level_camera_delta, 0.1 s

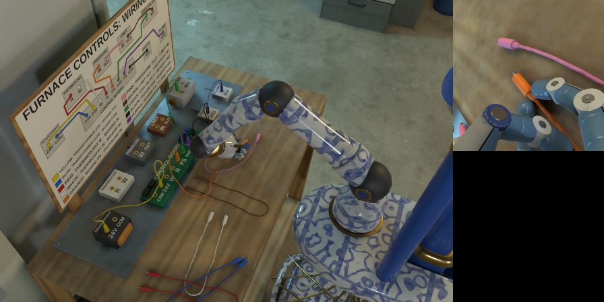R 56 1216 1028, 51 64 58, -42 77 -48, 21, tips 0 28 103, 13 4 146, -12 4 146. Base. Camera 2071, 1 77 63, 100 -1 0

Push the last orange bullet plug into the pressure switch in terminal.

R501502501500500500505t500500499i494506501m503505502 B500500500
